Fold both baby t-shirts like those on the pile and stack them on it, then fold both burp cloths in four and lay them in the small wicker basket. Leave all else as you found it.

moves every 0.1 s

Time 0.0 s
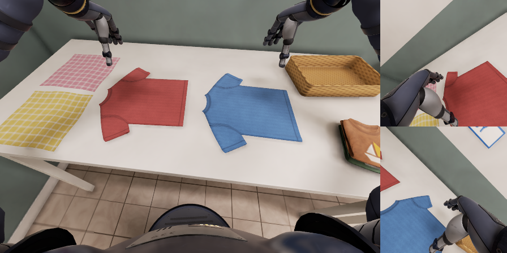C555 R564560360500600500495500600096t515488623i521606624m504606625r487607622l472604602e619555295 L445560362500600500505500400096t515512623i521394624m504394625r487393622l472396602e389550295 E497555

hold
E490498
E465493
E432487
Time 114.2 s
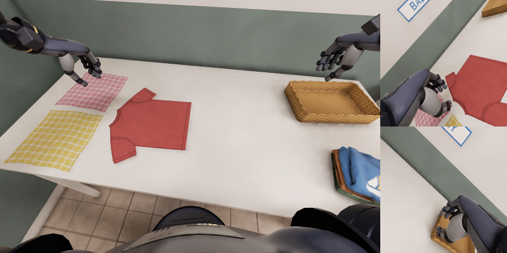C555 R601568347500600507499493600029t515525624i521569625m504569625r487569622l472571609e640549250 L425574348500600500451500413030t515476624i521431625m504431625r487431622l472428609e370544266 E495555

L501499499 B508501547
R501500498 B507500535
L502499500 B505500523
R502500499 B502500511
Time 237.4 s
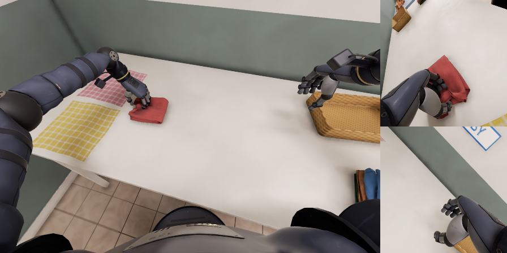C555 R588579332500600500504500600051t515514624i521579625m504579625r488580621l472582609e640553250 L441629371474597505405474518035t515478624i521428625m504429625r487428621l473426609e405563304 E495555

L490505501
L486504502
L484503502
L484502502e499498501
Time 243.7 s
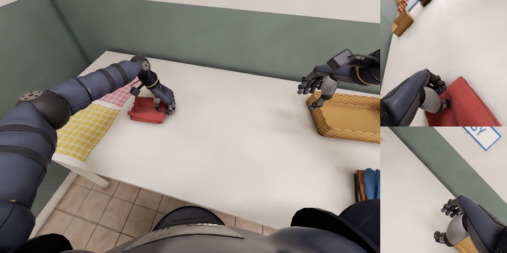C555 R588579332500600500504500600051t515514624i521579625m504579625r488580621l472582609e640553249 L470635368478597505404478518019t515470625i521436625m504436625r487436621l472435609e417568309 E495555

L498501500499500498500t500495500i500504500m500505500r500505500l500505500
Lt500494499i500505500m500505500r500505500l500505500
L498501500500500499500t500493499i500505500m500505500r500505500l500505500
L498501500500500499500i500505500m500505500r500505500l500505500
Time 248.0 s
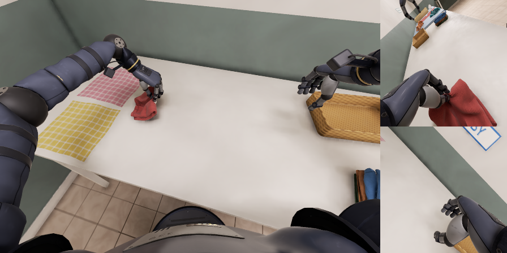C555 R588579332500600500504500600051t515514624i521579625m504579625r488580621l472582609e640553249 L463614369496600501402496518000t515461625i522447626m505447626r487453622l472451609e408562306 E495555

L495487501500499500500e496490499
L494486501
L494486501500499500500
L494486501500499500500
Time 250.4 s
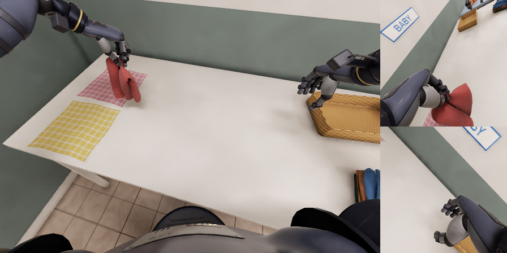C555 R588579332500600500504500600051t515514624i521579625m504579625r488580621l472582609e640553249 L442575371504600503415505448000t514461625i522448626m504446626r487453622l472451609e387545291 E495555

L493491500501482499500e489489487
L493492500501483499500
L493494499501483499500
L493495499501483499500
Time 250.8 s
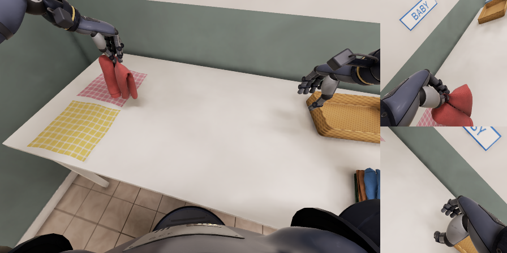C555 R588579332500600500504500600051t515514624i521579625m504579625r488580621l472582609e640553250 L439572371504600505432507427000t513461625i522448626m504446627r487453622l472451609e382541285 E495555

L493495500501484499500
L494496499501485499500
L493497499501485500500
L494496499501486500500
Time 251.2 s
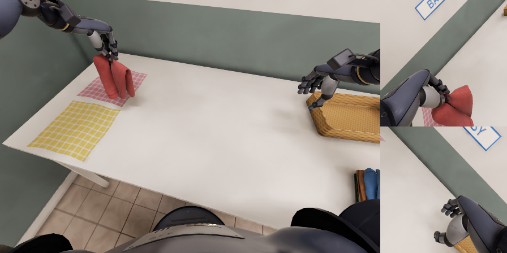C555 R588579332500600500504500600051t515514624i521579625m504579625r488580621l472582609e640553250 L436570371504600508451509413000t513460625i522448626m504446627r487453622l472451609e379539282 E495555

L494496499501486499500
L494497498501486499500
L494497498501486500500
L495498498501487500500e498492495
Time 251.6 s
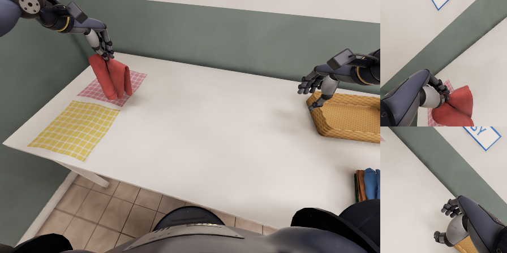C555 R588579332500600500504500600051t515514624i521579625m504579625r488580621l472582609e640553250 L434569371503599510471511405000t513460625i522448626m504446627r487453622l472451609e378538279 E495555

L495498498501488500500e499494497
L496498498501489500500e499495497
L497499499501493500500e500498499
hold
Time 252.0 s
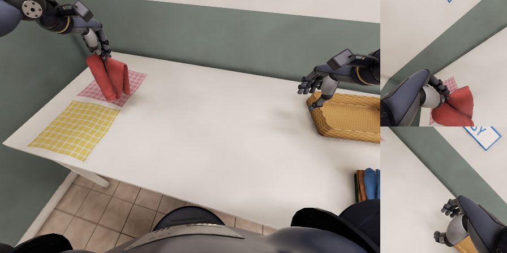C555 R588579332500600500504500600051t515514624i521579625m504579625r488580621l472582609e640553250 L432568370502599512483512402000t513460625i522448626m504445627r487453622l472451609e377535278 E495555

hold
hold
hold
hold
hold
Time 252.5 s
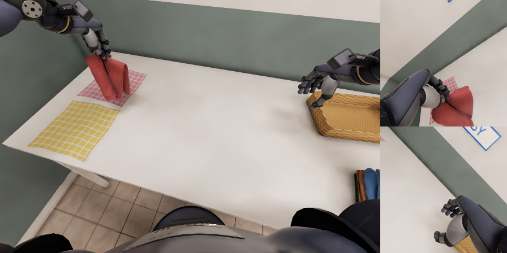C555 R588579332500600500504500600051t515514624i521579625m504579625r488580621l472582609e640553250 L432568370502599512483512402000t513460625i522448626m504445627r487453622l472451609e378536278 E495555

L498499499500495500500
L497499498500490500500
L496499498501489500500
L496499498501490500500
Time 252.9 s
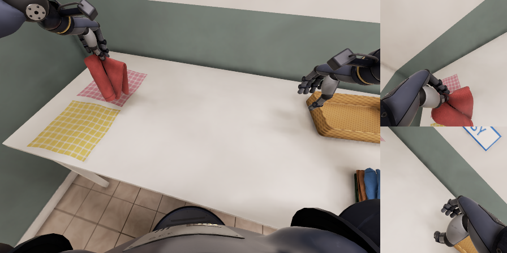C555 R588579332500600500504500600051t515514624i521579625m504579625r488580621l472582609e640553250 L431568370500599513496513401000t513460625i522448626m504445627r487453622l472451609e378535278 E495555

L496499498501491500500
L497499499501492500500
L498499499500492500500
L498499499500493501500
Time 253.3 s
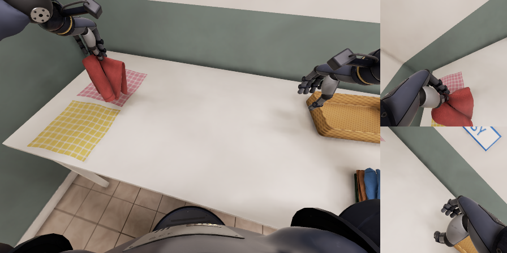C555 R588579332500600500504500600051t515514624i521579625m504579625r488580621l472582609e640553250 L429567369499599514509514401000t513460625i522448626m504445627r487453622l472451609e378534278 E495555

L498500499500494501500
L498500498500495500500
L498500499501497500500
hold
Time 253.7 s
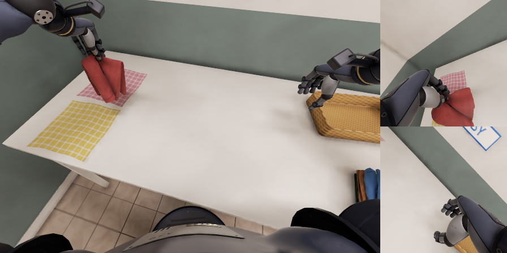C555 R588579332500600500504500600051t515514624i521579625m504579625r488580621l472582609e640553250 L428567369497599514515515402000t512460625i522448626m504445627r487453622l472451609e378534279 E495555

hold
hold
hold
hold
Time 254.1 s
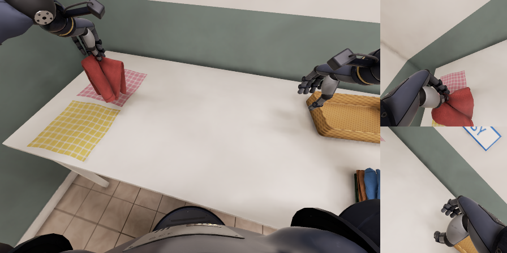C555 R588579332500600500504500600051t515514624i521579625m504579625r488580621l472582609e640553250 L428568369497599514515515402000t512460625i522448626m504445627r487453622l472451609e378534279 E495555

hold
hold
hold
hold
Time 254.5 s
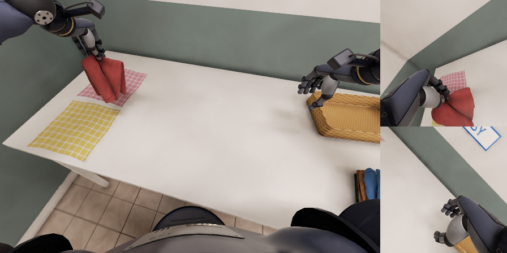C555 R588579332500600500504500600051t515514624i521579625m504579625r488580621l472582609e640553250 L428568369497599514515515402000t512460625i522448626m504445627r487453622l472451609e378534279 E495555

hold
hold
hold
hold
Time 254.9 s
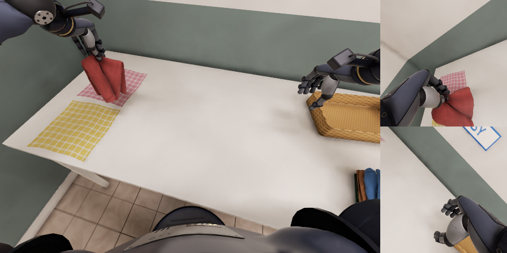C555 R588579332500600500504500600051t515514624i521579625m504579625r488580621l472582609e640553250 L428568369497599514515515402000t512460625i522448626m504445627r487453622l472451609e378534279 E495555

hold
hold
hold
hold
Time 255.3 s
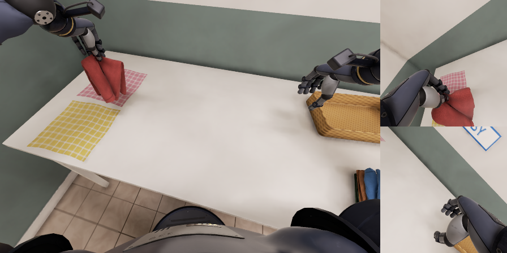C555 R588579332500600500504500600051t515514624i521579625m504579625r488580621l472582609e640553250 L428568369497599514515515402000t512460625i522448626m504445627r487453622l472451609e378534279 E495555

B500500498
B500500493
B500500486
B500500479
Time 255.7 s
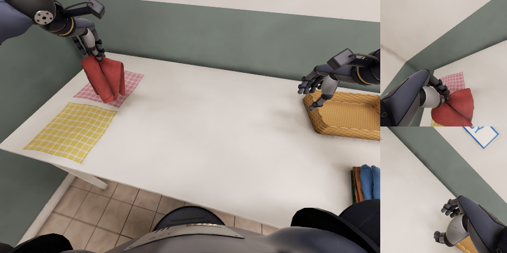C555 R588579332500600500504500600051t515514624i521579625m504579625r488580621l472582609e640553251 L428568369498599514515515402000t512460625i522448626m504445627r487453622l472451609e378534278 E495555

R501500499 L502499500 B500500472
B500500465
B500500459
L501500500 B500500454
